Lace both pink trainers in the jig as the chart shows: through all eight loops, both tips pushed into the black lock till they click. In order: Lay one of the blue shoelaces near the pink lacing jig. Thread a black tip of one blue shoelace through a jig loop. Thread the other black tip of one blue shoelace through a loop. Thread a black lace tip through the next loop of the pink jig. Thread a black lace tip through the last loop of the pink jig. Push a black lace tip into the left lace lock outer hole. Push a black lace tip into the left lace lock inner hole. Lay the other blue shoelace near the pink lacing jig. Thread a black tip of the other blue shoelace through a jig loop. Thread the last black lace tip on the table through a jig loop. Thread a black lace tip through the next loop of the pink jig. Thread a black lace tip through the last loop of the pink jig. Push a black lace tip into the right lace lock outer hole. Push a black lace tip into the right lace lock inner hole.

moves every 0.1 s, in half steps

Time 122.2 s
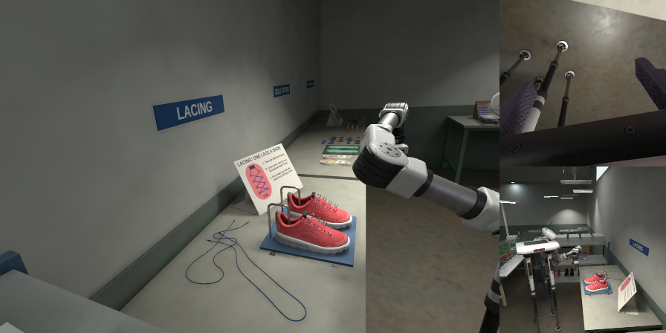C519 R620595464501600500498500600110e572553389

hold
R500494500
R500482500e500482500
R500464500e500464500
R500450500e500452500
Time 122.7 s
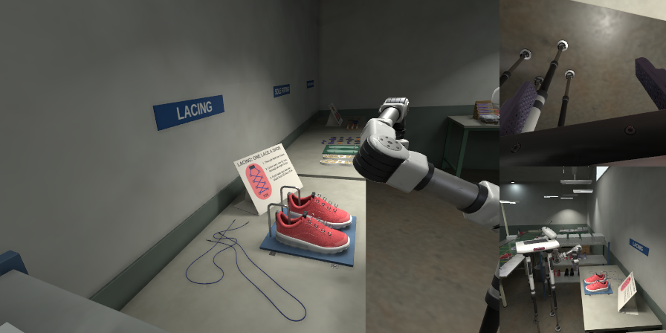C519 R620589464501600500498500600110e572549389

R500446500e502450500
R500450500e502452500
R500456500e500458500
R500464500e498462500
R500478500e496470501
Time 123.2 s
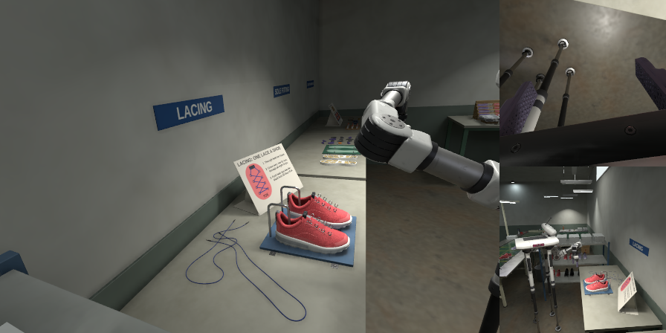C519 R620577464501600500498500600110e573537389

hold
hold
hold
hold
hold
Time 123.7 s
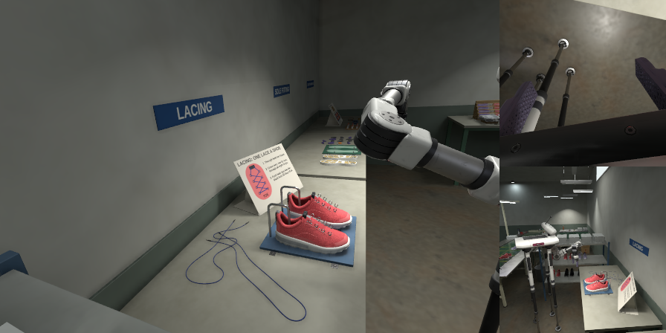C519 R620577464501600500498500600110e572536389

R480506487500484500480
R455514472500466500500
R429522458500448500500
R411528446500436500500
R398534438500424500500
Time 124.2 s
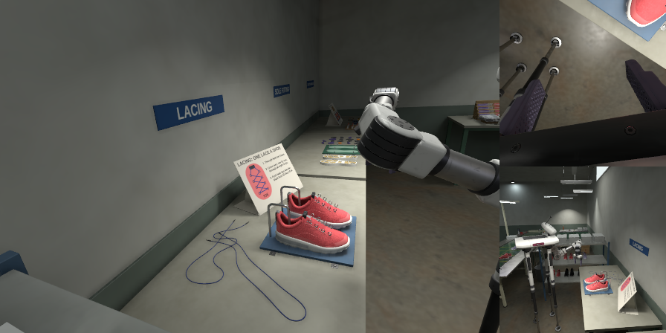C519 R605582454501600500458500591090e569536374

R391538433500418500500
R387538432500416500500e489532399
R389538431500416500500e493540408
R391536433498420500500e502528415
R395534435498422502500e511510422
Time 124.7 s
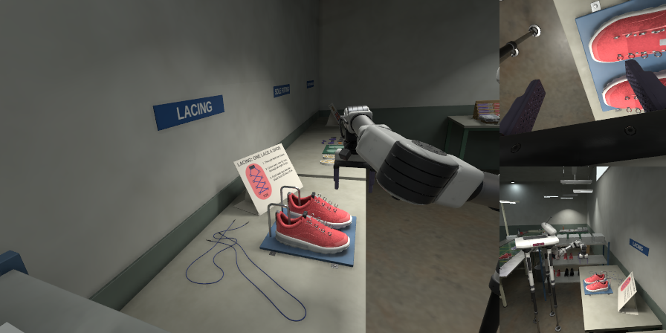C519 R576592437501600500407501537090e567542348

R395534435503420504500
R391536435505418503500
R391536435507420505500
R396536437509422507500
R393534435509422509500
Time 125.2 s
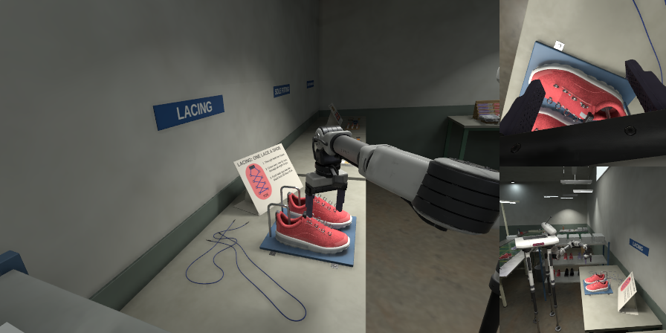C519 R548602420496600505406497466090e572545330

R389536433509420509500
R389538431509416509500
R389538431511416508500
R393534435510422511500
R404532441509430509500
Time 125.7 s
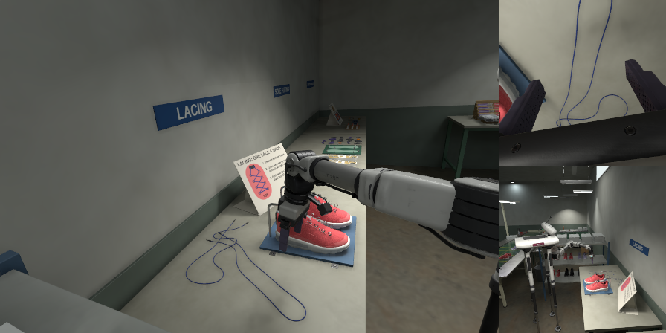C519 R519611402484599506454498411090e576549321

R423526455507442507500
R443518468505456505500
R469508484503476504500
hold
hold
hold
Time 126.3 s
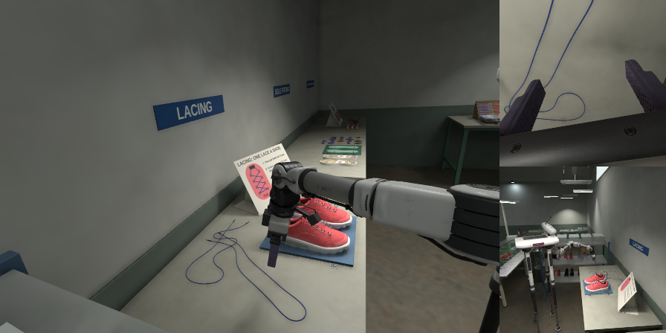C519 R509615396480598505479500402090e575551321

R500500500
R500504500500502500460
R503518493497506496460
R508538487497512492460
R513562478496520488500
R516578469494524487460
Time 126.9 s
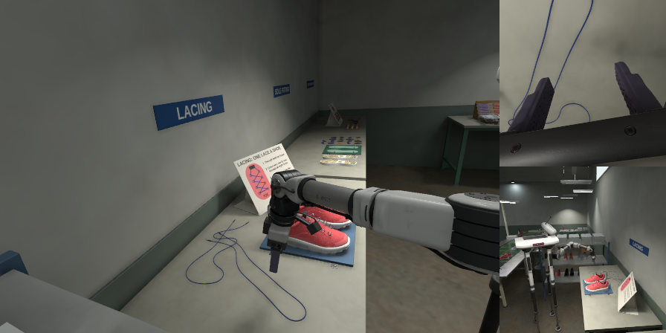C519 R511622393485599504471500404062e575554320

R519592465493528483460
R521598465493530483468
R518590471494524485500
R511574478496518488500
R506554489497510494500
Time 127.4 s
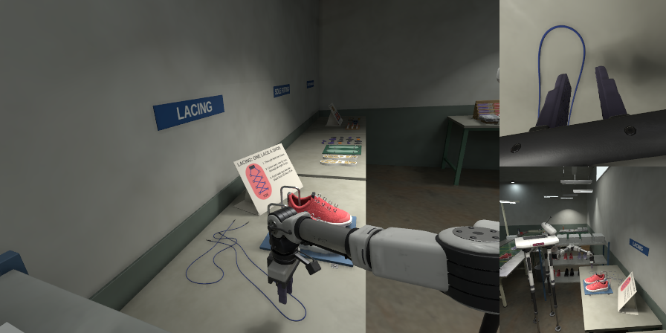C519 R515645386499600501450500413022e574566318

R503536495
R502516500
R500504498500500500500
hold
R500500500
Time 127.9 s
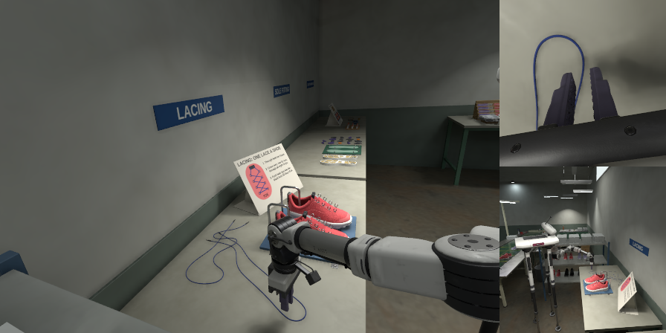C519 R515650385500600500449500414018e573569318

R502502500
R502512500
R503526495
R505538495500500498500
R507542493
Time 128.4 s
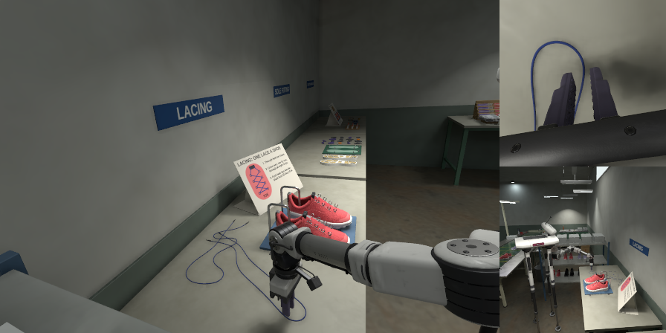C519 R516655384500600500449500414018e574571318

R505538495
R503532495
R502522500
R500514500
R500508500
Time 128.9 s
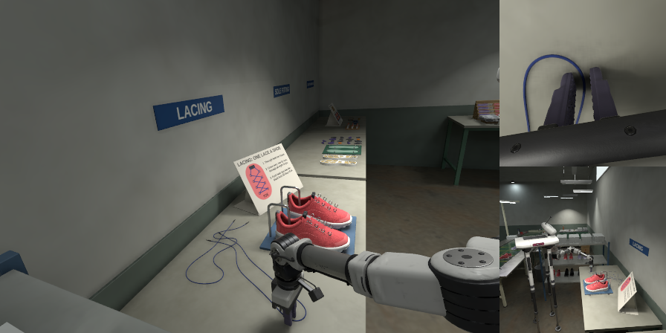C519 R517661383500600500449500414018e574575318

hold
hold
R500508500500500500482
hold
hold
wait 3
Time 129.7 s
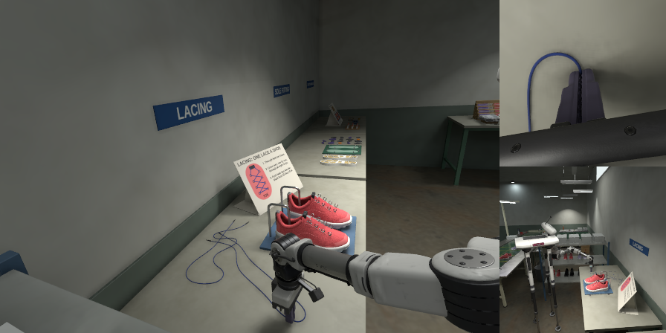C519 R517661384500600501449500414002e574575318

hold
hold
R500494498
R500478498
R500448500
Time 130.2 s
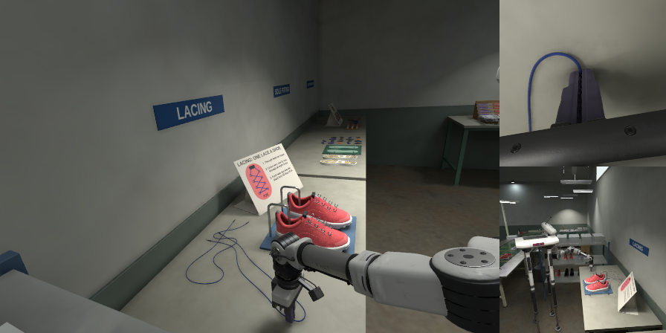C519 R517660383500600500449500414002e574574318

R500424502500498500500
R502400502500494500500e507456491
R504384501500492500500e511444490
R506372501500490500500e513436492
R508368503500490500500
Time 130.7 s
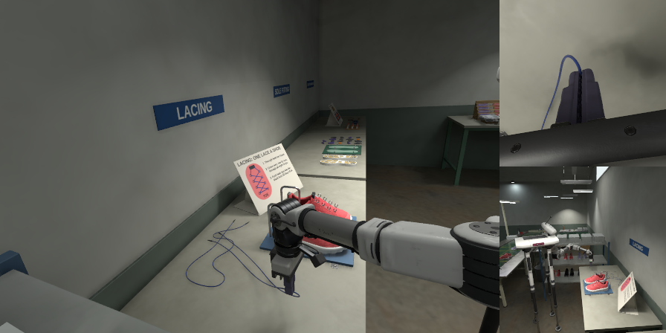C519 R518633384500600500453500412002e576560315

R507370503500490500500
R509378505500492498500
R511376504500492498500
R513370504502490498500
R515366504512490496500
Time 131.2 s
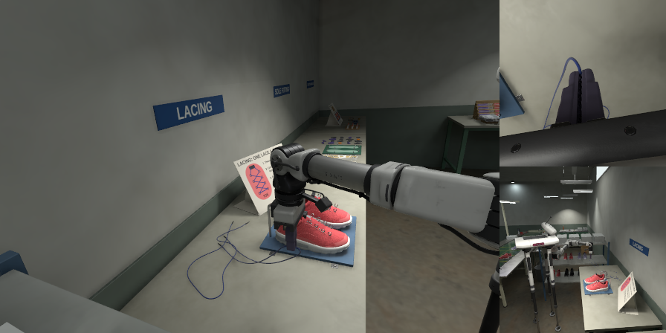C519 R521599385500600501461501408002e581544316

R517368506521492493500
R519372505532494487500
R522372509542496484500
R521376507546496483500
R521380507546496483500
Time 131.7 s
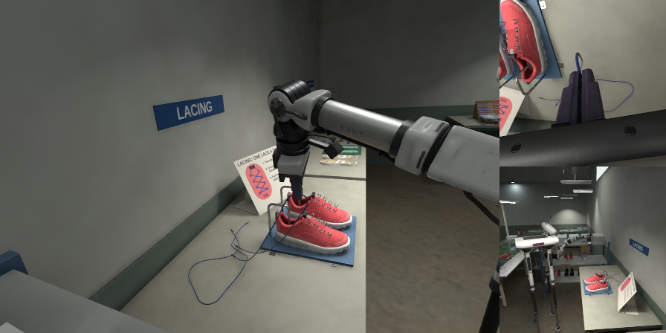C519 R526565386509595530467532411002e586538313

R521380507546496483500
R522376509548496481500
R524374511550496481500
R526376510550496483500
R526386510548498483500
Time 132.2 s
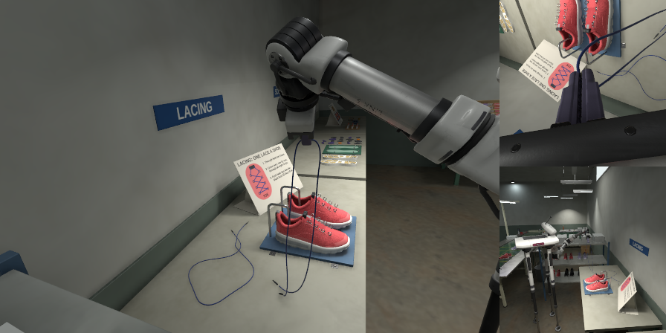C519 R532532388521572567478570432002e587539311

R526394510546500485500
R528398512548500485500
R530394512550500483500
R530392512550500483500
R530392512550500484500
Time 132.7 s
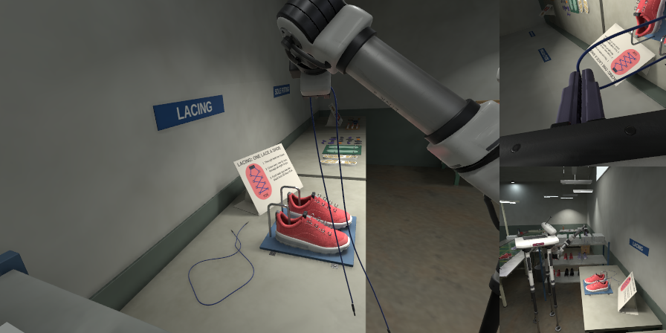C519 R540504391528534590490594467002e586543309

R528398512548500485500
R526406510544500485500
R520424509536500487500
R515446506527500490500
R507472503516498496500
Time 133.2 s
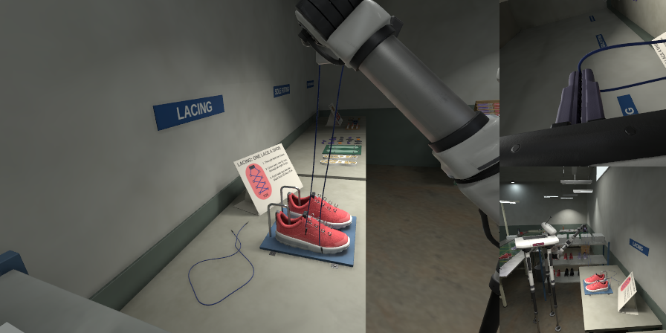C519 R547482393530499595500600501002e585548308

hold
R498498500
hold
hold
hold
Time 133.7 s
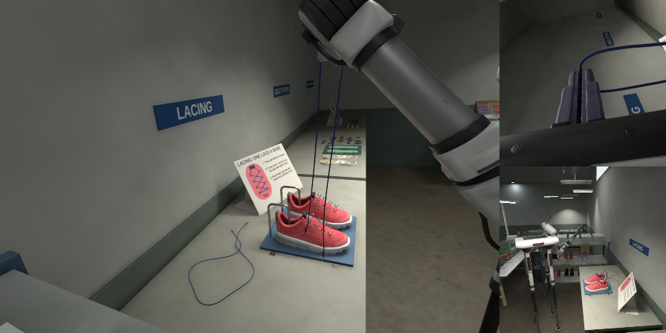C519 R547480393529496596501600504002e585549308

hold
hold
hold
hold
hold
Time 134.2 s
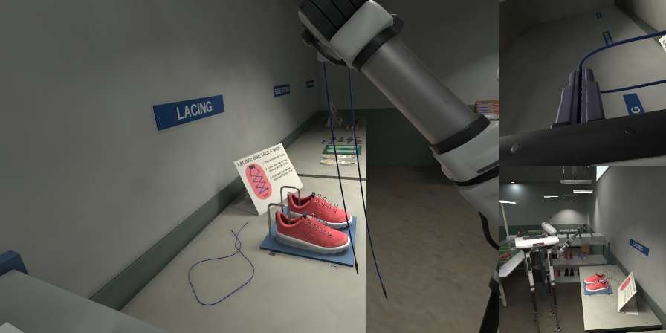C519 R547481393529496596501600504002e585549308

hold
hold
hold
hold
hold
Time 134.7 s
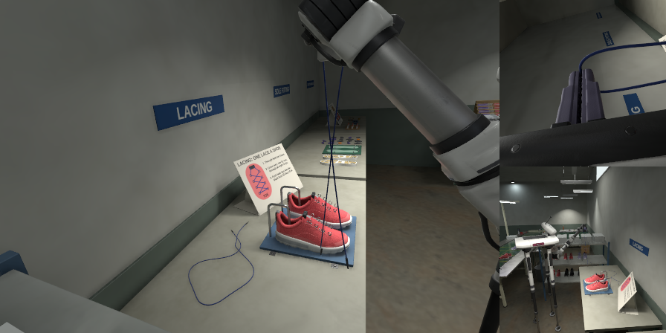C519 R547481393529496596501600504002e585549308

hold
hold
hold
hold
hold
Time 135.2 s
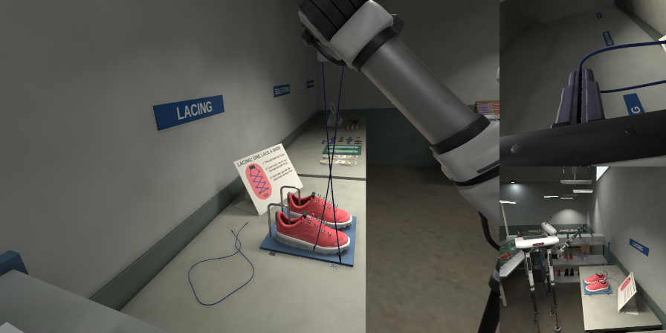C519 R547481393529496596501600504002e585549308

hold
hold
hold
hold
B499498499
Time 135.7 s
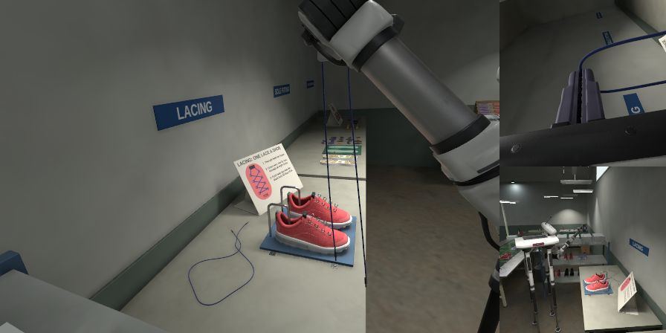C519 R547481393529496596501600504002e585549308

B497494495
B494489489
B491483484
B488477479
B486471475
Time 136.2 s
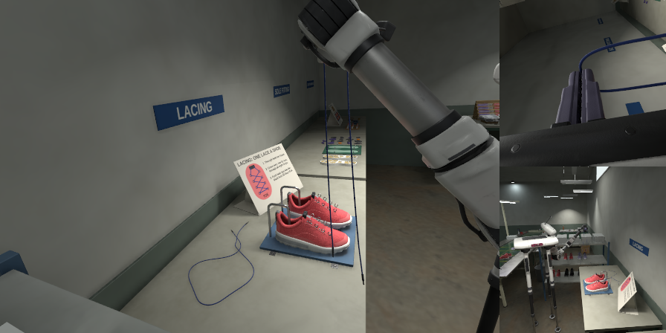C519 R552481407533496594501600504002e586549320

B484467470
B481464467
B479462464
B478459463
B478458461
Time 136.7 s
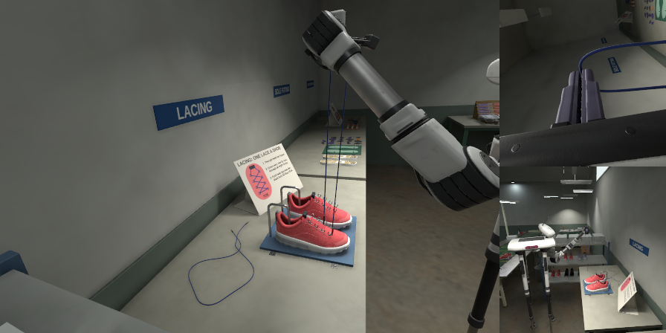C519 R568480445545496589501600503002e591549355

B477457461
B477458461
B478459462
B479461463
B481463466
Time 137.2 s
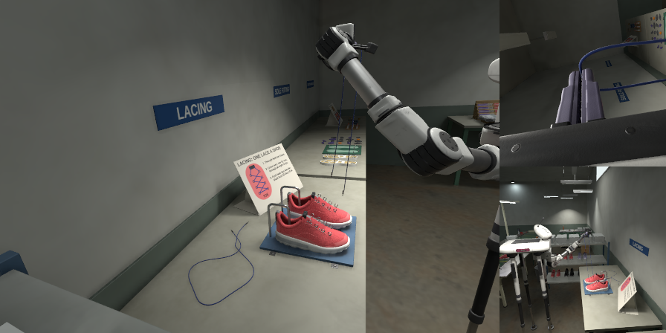C519 R593481486557496582502600503002e603549394

B483467470
R500500498 B485471474
B488476478
B490481482
B493486487
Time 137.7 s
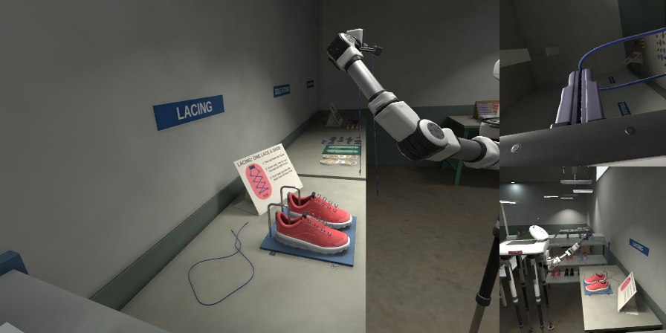C519 R612481511564497577502600503002e613549418

B496492493
hold
hold
hold
hold
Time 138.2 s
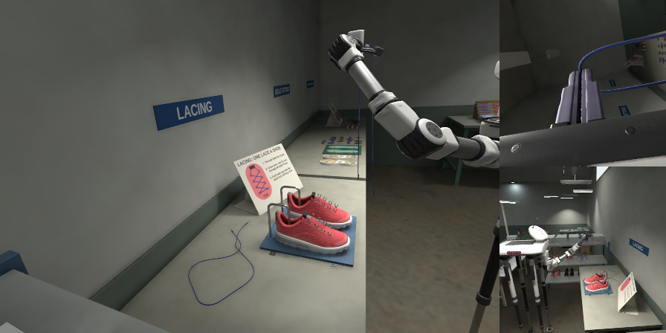C519 R614481514565496576502600503002e615549421

hold
hold
hold
hold
R491512509498496500500
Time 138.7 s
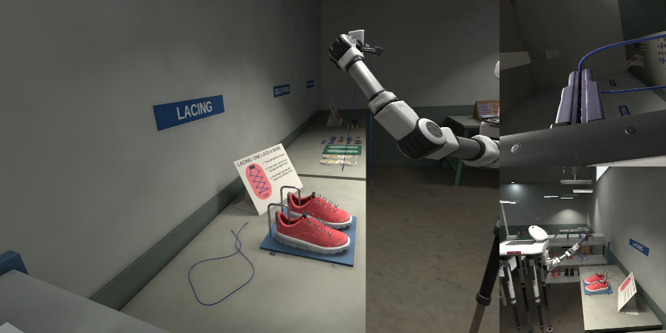C519 R614481514565496576502600503002e615549421

R479524521496490503500
R465540536494484503500
R458550547492480503500
R453558551493478505500
R449560554491478505500
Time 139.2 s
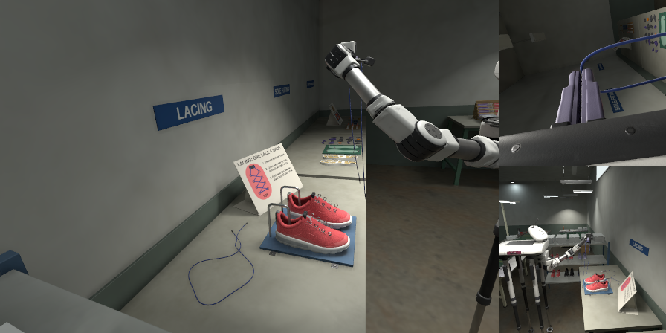C519 R605491524554502584499600498002e615551420

R451558552491478505500
R453556551491478505500
R453556551493476505500
R457558553490478503500
R472554559490480503500
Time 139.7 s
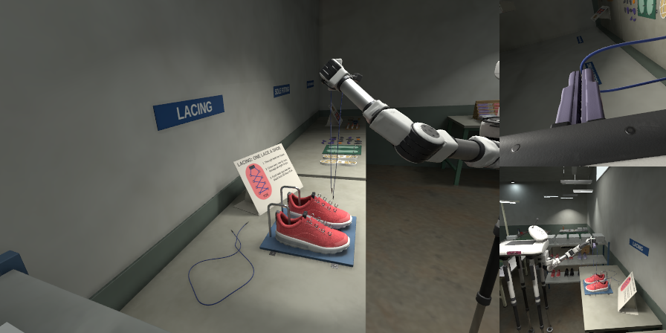C519 R593506537536511593497599490002e614551422

R491548564490482503500
R518540568492484503500
R537534571492486503500
R547532574492488503500
R550534576490488503500
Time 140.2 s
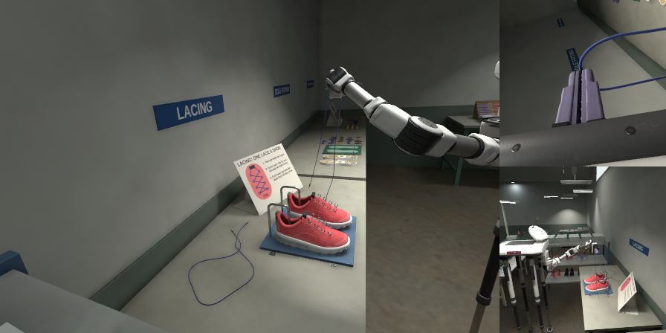C519 R598517556523519595496598481002e615546424

R549538574490486501500
R547540570490484501500
R545544570488484502500
R543550574486482502500e521440543
R536560582484478502500e523442557
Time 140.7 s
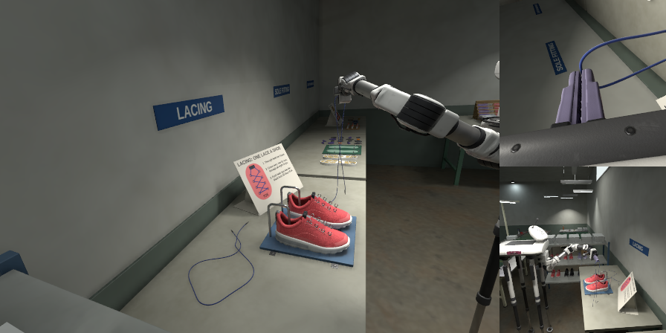C519 R610528575509529595498596471002e619532432

R526568583484474500500e530434568
R516572579484470500500e528446577
R507574574482470499500e514476583
R488588569479466497500e501504591
R467602564477460495500e490532598
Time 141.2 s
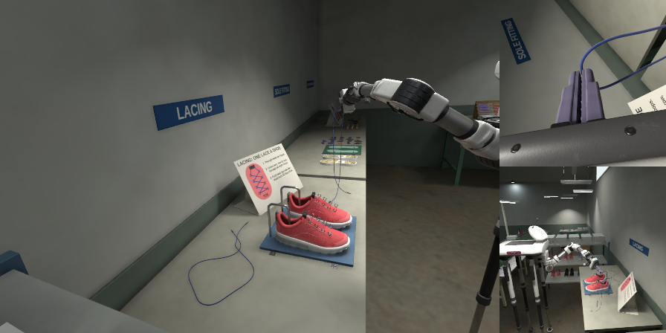C519 R613548595487544589508590456002e623523453

R452614556475454494500e479566602
R443618549473454492500e475594605
R436622534474456490500e481600594
R430624516476460489500e495578576
R428618503480464491500
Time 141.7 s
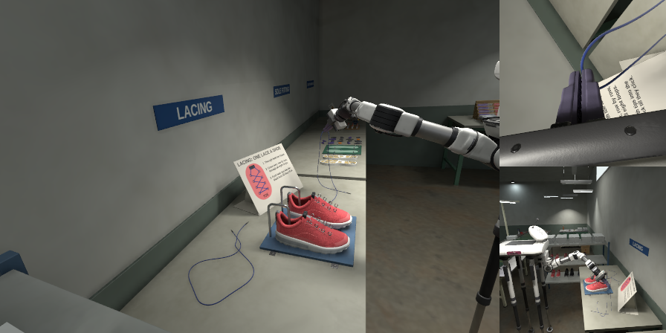C519 R598579606462564567533577445002e618544477

R428612494482468490500
R433612484484470488500
R433614473484472486500
R438614461484476488500
R444612452486480488500
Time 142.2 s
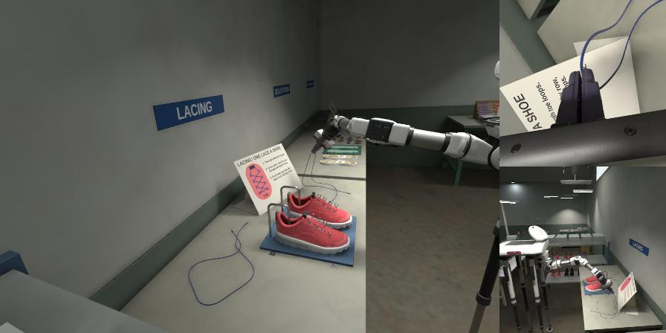C519 R581608602455577545555564446002e618557485

R449608445488482488500
R453604444488482486500
R460596447488486488500
R468584450490488489500
R477572453493492491500
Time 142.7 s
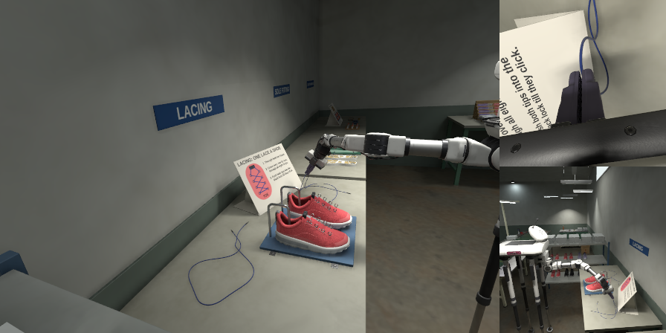C519 R570634588459586531569551449002e616569483

R481562456495494491500
R484560458495494491500
R481562456493494491500
R481562456493494491500
R484560458493494491500
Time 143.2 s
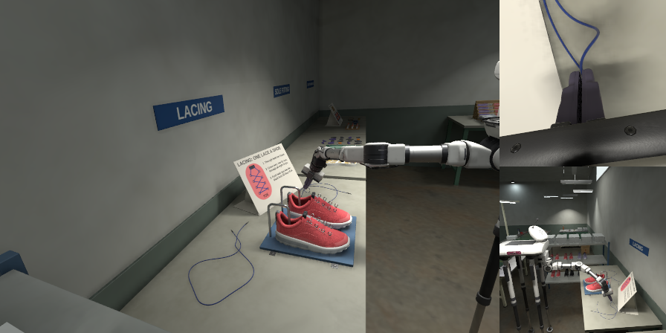C519 R565651576465591524575542450002e614577479

R487550464495496493500
R488540471497498494512
R491522483497498496500
hold
hold
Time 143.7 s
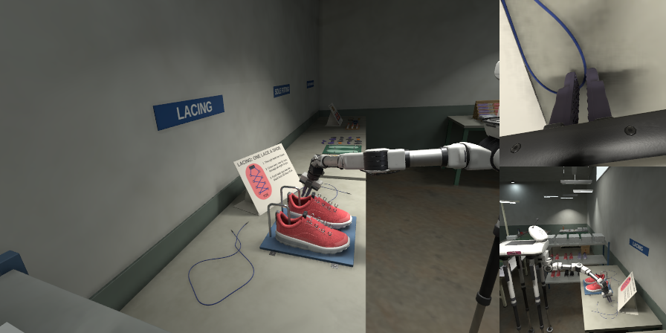C519 R562659570469593520579537451014e614582477

hold
hold
hold
hold
hold
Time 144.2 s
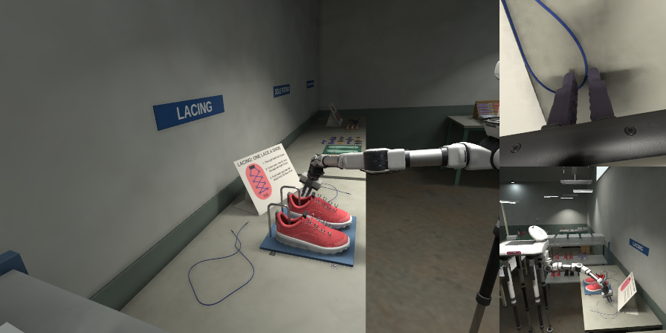C519 R562659570469593520579537451014e614582477

hold
hold
hold
R500498500
R502484500
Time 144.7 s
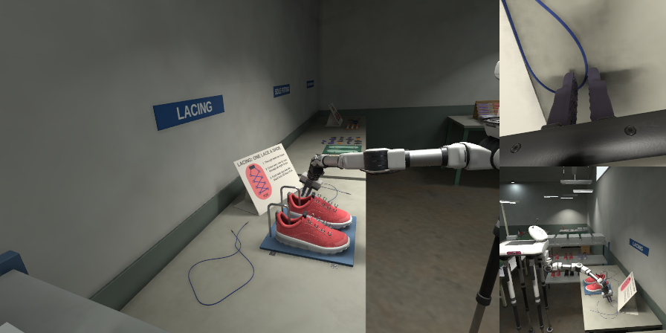C519 R562659570469593520579537451014e614581477

R505464495497500496540
R520438483492498487540
R536418470486496476540
R552406456481496468540
R561406447477494465540
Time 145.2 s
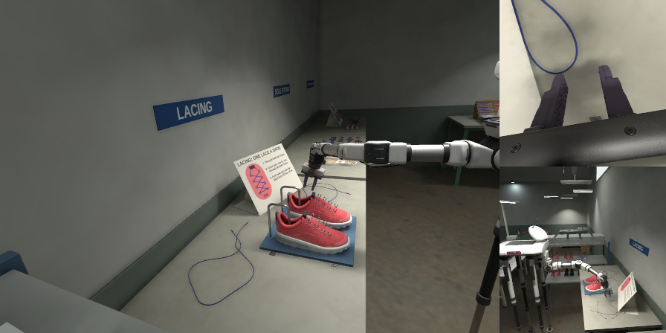C519 R569642565482598511584521450043e612572474

R564410440474494472540
R563412434473494482540e498436476
R562414426473494496528
R560416424474492504500
R547434436479494507500
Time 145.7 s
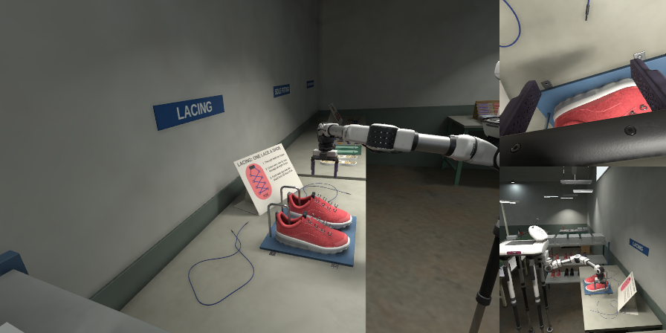C519 R585620547493599489588501453100e612555466

R532456455485496506500
R517478477490498503500
hold
R502500500
hold
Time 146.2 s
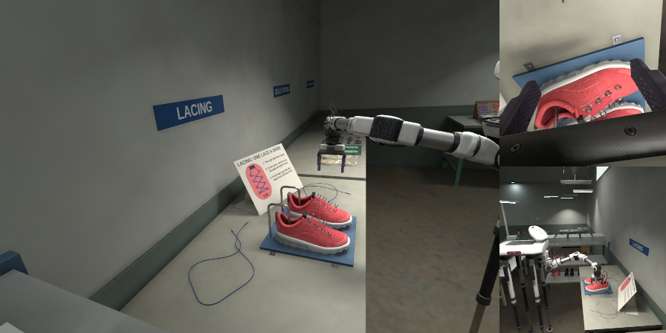C519 R590614541490598481589500454100e613550463

hold
hold
R503520510504506497460
R505546519507514495460
R509578533509524493460
